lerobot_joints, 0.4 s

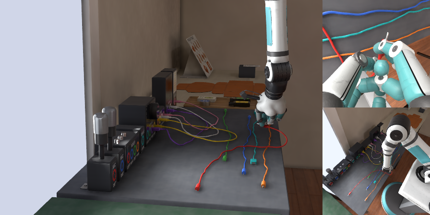R joints -15 47 138 86 -32 81, 366 -54 73, 10 -52 -85, -88 -44 16, 20, tips 0 13 126, 12 -11 147, 21 10 150, 15 -10 105, 22 8 81. Torso joints 813. Base. Camera 407 1730 519, 18 -96 -21, -98 -19 0
{"j1.pos": -15.1, "j2.pos": 46.9, "j3.pos": 137.9, "j4.pos": 86.2, "j5.pos": -31.9, "j6.pos": 81.2, "grip.pos": 13, "thumb_x.pos": 0.0, "thumb_y.pos": 13.3, "thumb_z.pos": 125.9, "index_x.pos": 12.3, "index_y.pos": -10.8, "index_z.pos": 146.9, "middle_x.pos": 20.6, "middle_y.pos": 10.0, "middle_z.pos": 149.5, "ring_x.pos": 14.7, "ring_y.pos": -9.7, "ring_z.pos": 104.5, "little_x.pos": 21.9, "little_y.pos": 8.3, "little_z.pos": 81.1, "t1.pos": 812.7, "forward.pos": 0.0, "left.pos": 0.0, "turn_left.pos": 0.0}

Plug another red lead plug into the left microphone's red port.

{"j1.pos": -28.3, "j2.pos": 43.9, "j3.pos": 134.7, "j4.pos": 96.6, "j5.pos": -30.1, "j6.pos": 69.3, "grip.pos": 20, "thumb_x.pos": 0.0, "thumb_y.pos": 28.3, "thumb_z.pos": 101.3, "index_x.pos": 16.8, "index_y.pos": -6.0, "index_z.pos": 147.2, "middle_x.pos": 20.0, "middle_y.pos": 6.0, "middle_z.pos": 146.9, "ring_x.pos": 12.1, "ring_y.pos": -17.4, "ring_z.pos": 93.4, "little_x.pos": 20.3, "little_y.pos": 6.7, "little_z.pos": 93.5, "t1.pos": 812.7, "forward.pos": -0.1, "left.pos": 0.1, "turn_left.pos": 0.0}
